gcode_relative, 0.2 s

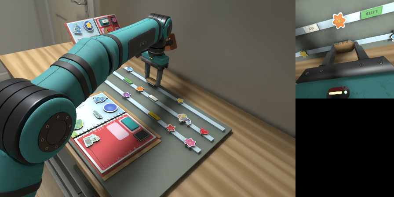R 943 257 52, 0 0 -100, 8 100 0, 57. Camera 345 -199 492, 64 50 -59, 66 -74 9

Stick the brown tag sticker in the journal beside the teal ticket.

G91 G1 X-27.4 Y-10.2 Z10.6 A0.0 B0.0 C0.0 S46.9
